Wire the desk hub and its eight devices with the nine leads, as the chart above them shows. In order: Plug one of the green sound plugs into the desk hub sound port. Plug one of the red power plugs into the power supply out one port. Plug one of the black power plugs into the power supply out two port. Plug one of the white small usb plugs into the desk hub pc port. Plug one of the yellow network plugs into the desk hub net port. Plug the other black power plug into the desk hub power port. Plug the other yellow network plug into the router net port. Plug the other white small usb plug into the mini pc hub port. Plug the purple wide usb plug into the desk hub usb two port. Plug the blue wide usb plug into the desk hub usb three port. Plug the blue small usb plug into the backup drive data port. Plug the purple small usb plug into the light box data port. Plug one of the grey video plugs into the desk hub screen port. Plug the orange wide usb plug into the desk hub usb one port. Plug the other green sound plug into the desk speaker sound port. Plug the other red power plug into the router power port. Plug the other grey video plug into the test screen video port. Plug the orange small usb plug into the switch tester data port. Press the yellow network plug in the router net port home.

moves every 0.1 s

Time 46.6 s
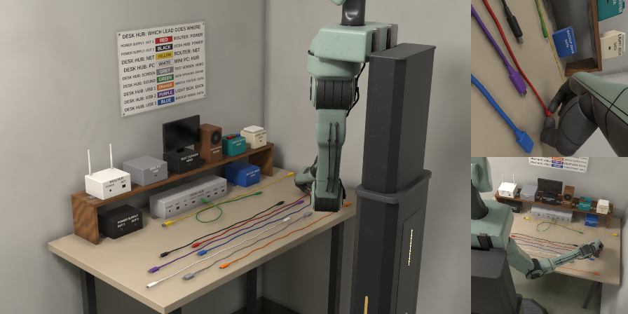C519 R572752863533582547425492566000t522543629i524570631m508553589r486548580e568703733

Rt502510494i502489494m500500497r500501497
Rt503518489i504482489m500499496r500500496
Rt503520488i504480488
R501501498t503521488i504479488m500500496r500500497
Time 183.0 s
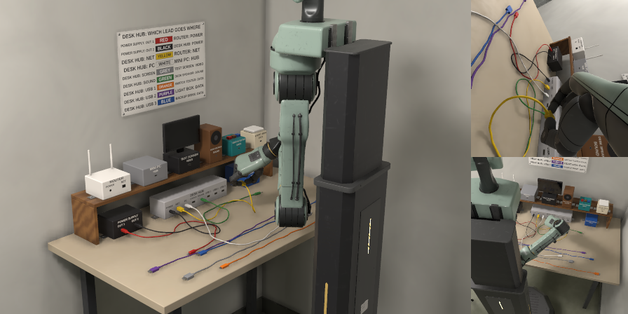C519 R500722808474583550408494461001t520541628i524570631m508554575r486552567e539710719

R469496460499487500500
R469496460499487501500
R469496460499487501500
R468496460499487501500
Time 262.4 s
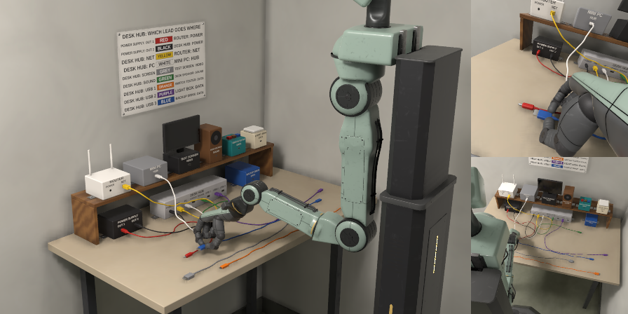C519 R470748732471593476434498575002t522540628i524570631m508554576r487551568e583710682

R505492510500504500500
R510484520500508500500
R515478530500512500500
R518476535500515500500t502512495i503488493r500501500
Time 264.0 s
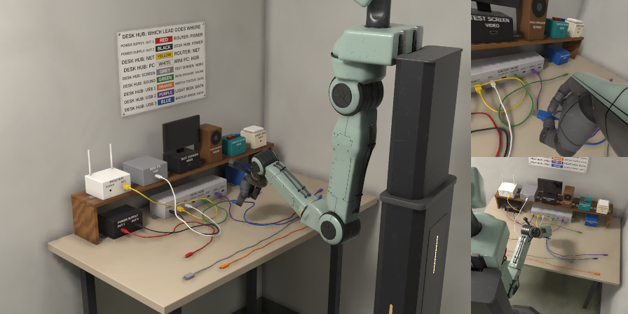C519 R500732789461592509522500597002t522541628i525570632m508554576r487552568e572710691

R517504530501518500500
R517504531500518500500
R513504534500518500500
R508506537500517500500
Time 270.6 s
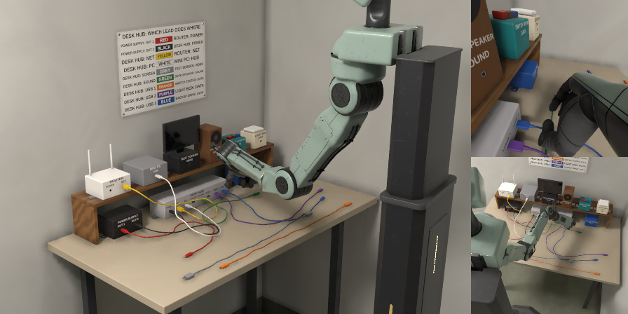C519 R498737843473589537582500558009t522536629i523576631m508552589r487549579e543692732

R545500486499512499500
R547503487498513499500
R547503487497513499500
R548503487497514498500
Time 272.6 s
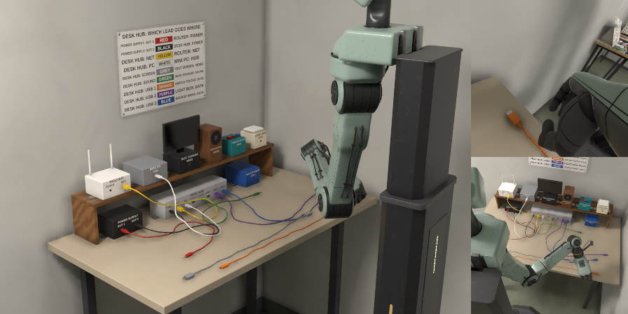C519 R602742815511595529593501463009t522536629i523576631m508552589r487549579e574703722

R515501497
hold
R500499499
hold
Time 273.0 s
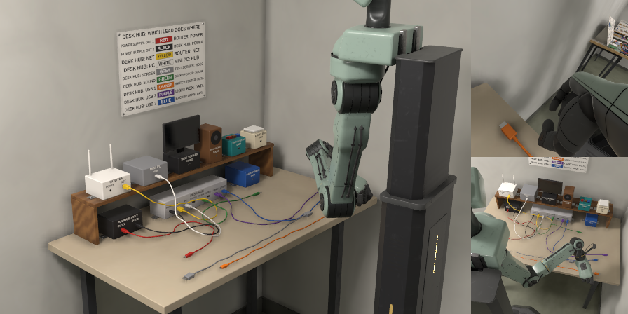C519 R606743815513595529591500459009t522536629i523576631m508552589r487549579e575703722

R500500500 B501500500
B507500500
B519500500
B532500499
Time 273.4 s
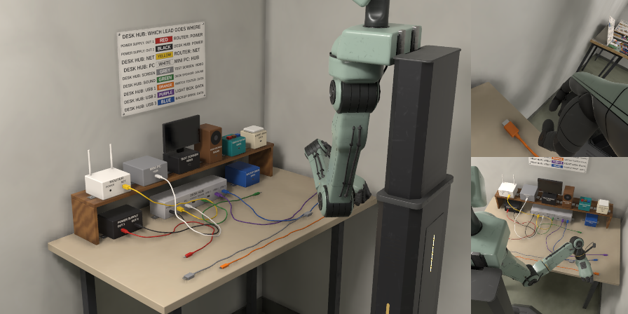C519 R604742816512595529591501459009t522536629i523576631m508552589r487549579e572703724

R497501502499500500500 B542500499
B549500499
B551500499
B548500499
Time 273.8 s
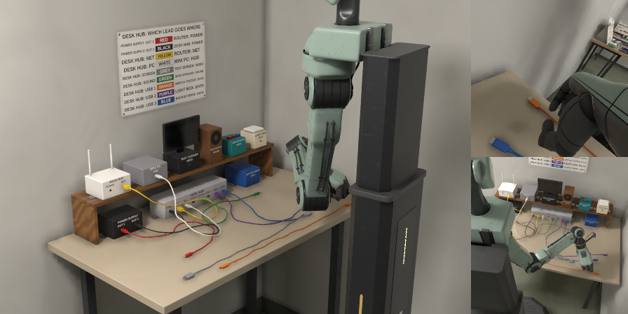C519 R587743829512595528591500459009t522536629i523576631m508552589r487549579e556703737

B542500499
B534500500
B522500500
hold
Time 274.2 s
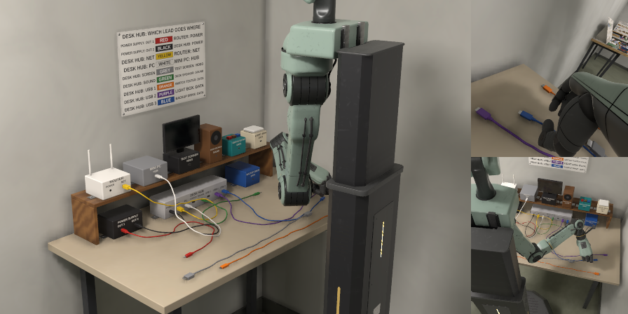C519 R575743838513595528591500459009t522536629i523576631m508552589r487549579e544703746

hold
B500500500
R502503497
R502507497
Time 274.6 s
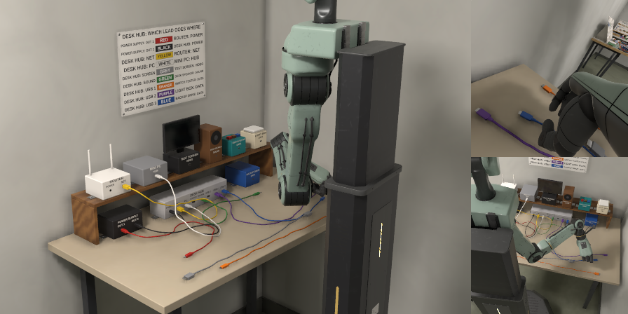C519 R575743837512595528591500459009t522536629i523576631m508552589r487549579e543703746

R502505498
hold
hold
R499500500
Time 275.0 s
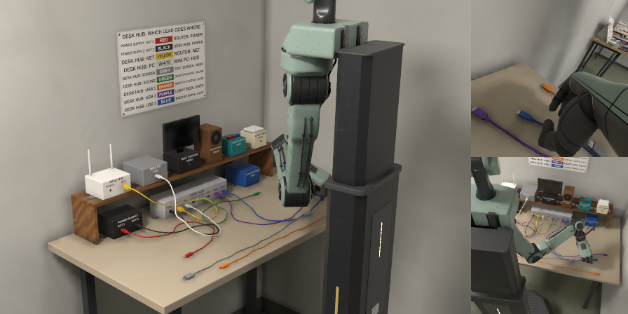C519 R576744837512595528591500459009t522536629i523576631m508552589r487549579e544703745

hold
hold
R504507510
R508514519501501500500
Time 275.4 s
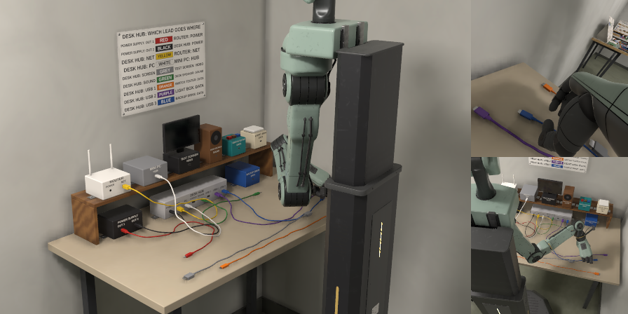C519 R576746839512595528591500459009t522536629i523576631m508552589r487549579e544703746

R508517519
R505518514500501500500
R503516507
R501512503
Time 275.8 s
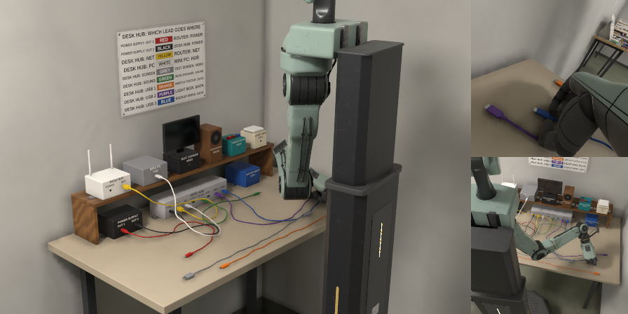C519 R579753845513595528591500457009t522536629i523576631m508552589r487549579e544700752

R500507500
hold
hold
Rt500502501i500497501
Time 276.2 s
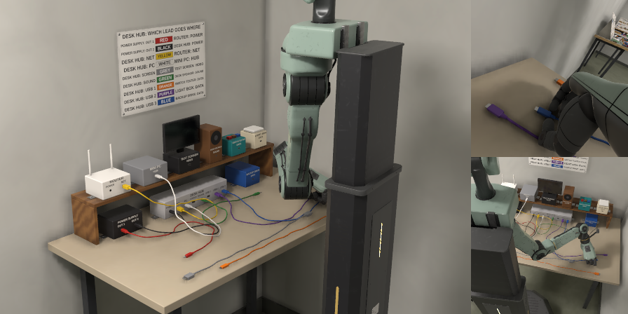C519 R579754845513595529591501458008t522537628i524576630m508552589r487549579e544700752

Rt500503501i501496501
hold
R501506500i500495501
Ri500495500
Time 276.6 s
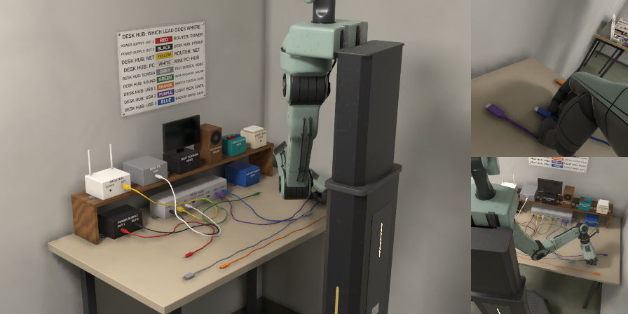C519 R579754845513595529591500458003t523539628i524572630m508552589r487549579e544700753

Rt499502501
Rt500503501i501495501
Rt500502499i501497499
R500506499t501511495i502489494m500500497r500500497
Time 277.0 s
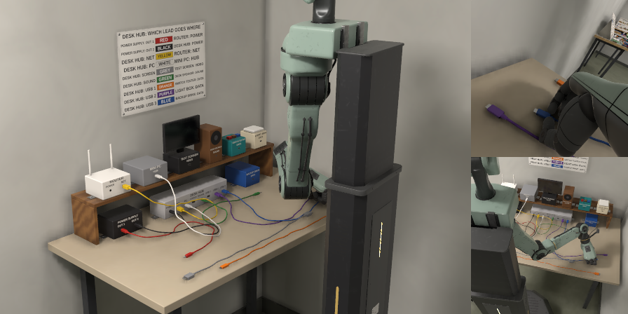C519 R579754845513595529591500458001t523541628i525568631m508552589r487549579e544700753

Rt502519490i503483488m500500496
R500501499t503521489i504481487r500500496
R500495499t503522488i504479487m500500496r500500497
R500488499m500500496r500500497
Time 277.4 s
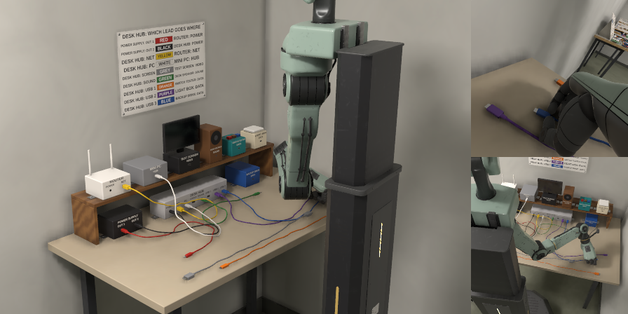C519 R579753845513595528591500458000t523542628i525568630m508552585r487549575e545700752

R500484499t502519490i504482489m500500496r500500497
R500488499t501515493i503486492m500500496r500501497
R500494500t500511495i502490494m500500496r500501497
Rt501510495r500501497
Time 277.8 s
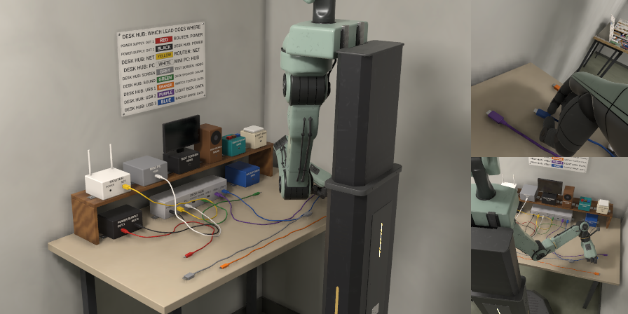C519 R579748845513595528591500458000t522542628i524568631m508553579r487550571e545700752

Rm500500497r500501497
hold
R496499502500497500500m500501498r500501498
R489496506500493500500
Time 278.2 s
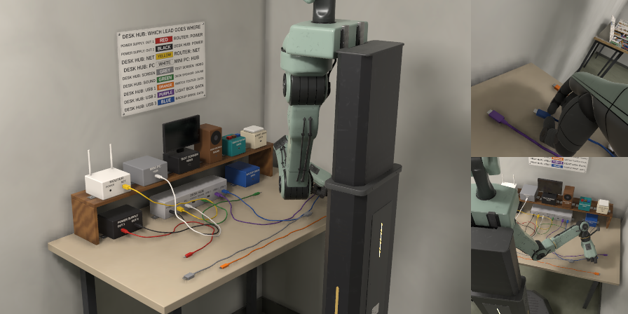C519 R579748845513595528591500458000t522542628i524568631m508553576r487551568e544700752

R483494509500488499500
R479492512500484499500
R476491514500483500500
R475490514501482500500
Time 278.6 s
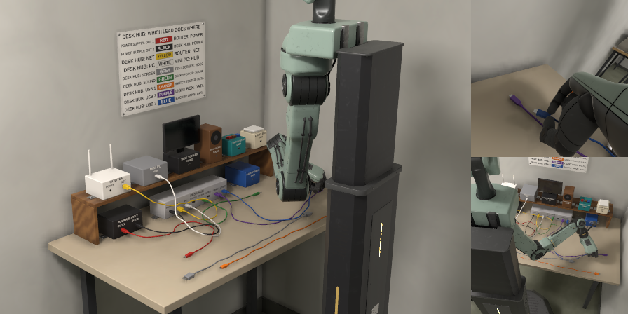C519 R569744851507595530598499480000t522542628i524568631m508554576r487551567e542701750

R475491514501482500500
R476492514500483500500t501511495i502489493
R476494514500483500500m500501500r500501500
R476495514501482500500t501510496i502490494
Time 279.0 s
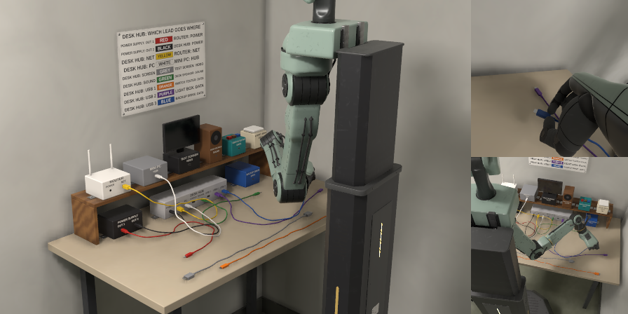C519 R558741857499595531600499507000t522542628i524568631m508554576r487551567e540702749

R476496513501482500500t502511495i503489493
R476497514500482500500t502513493i503486491
R476498514500482500500t503516492i503484490
R476500514501482500500t503518490i502482488
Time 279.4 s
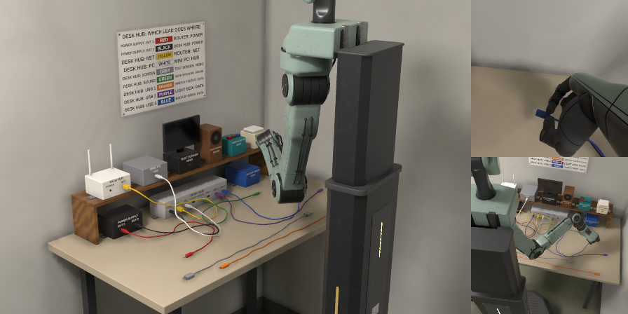C519 R547740863491595529594498534000t523542628i527567631m508554576r487552567e539702748

R476501514501483500500t503520489i502481487
R476501514501483500500t504522487i505479485
R475502515501482501500t503522487
R475504515501482501500
